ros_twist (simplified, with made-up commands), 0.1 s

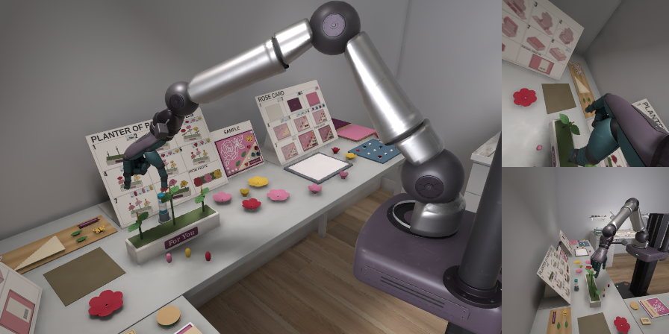R 638 275 227, 0 -1 -100, 81 59 -1, 53, tips 15 0 124, 15 93 127, 7 43 74, -10 40 66, -21 39 60. Base. Camera -45 720 645, 56 -71 -44, -79 -61 -2

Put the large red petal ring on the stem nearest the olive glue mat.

twist: {linear: {x: -0.049, y: 0.219, z: -0.046}, angular: {x: 0.00, y: -0.01, z: 0.49}}
gripper: {position: 0.050}
thumb: {thumb_x: 0.000, thumb_y: -0.043, thumb_z: -0.010}
index: {index_x: 0.000, index_y: 0.012, index_z: -0.010}
middle: {middle_x: 0.000, middle_y: 0.000, middle_z: 0.014}
ring: {ring_x: -0.010, ring_y: 0.000, ring_z: 0.002}
little: {little_x: 0.010, little_y: 0.000, little_z: 0.010}
cmd_vel: {linear: {x: 0.000, y: 0.000}, angular: {z: 0.00}}
